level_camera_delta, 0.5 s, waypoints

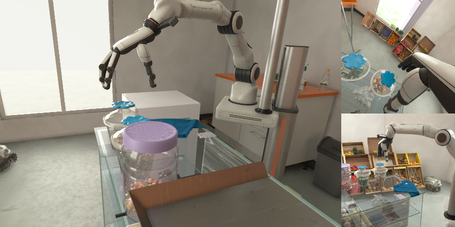R -135 156 769, -1 100 -1, -95 -1 -32, 136, tips 21 -15 175, 30 145 178, 6 148 178, -18 148 173, -39 141 149. Camera 391, 1 32 95, 100 -4 0

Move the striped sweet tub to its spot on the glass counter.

R566458560500500500499t500499501i500504499m500500500r500501500l499506498
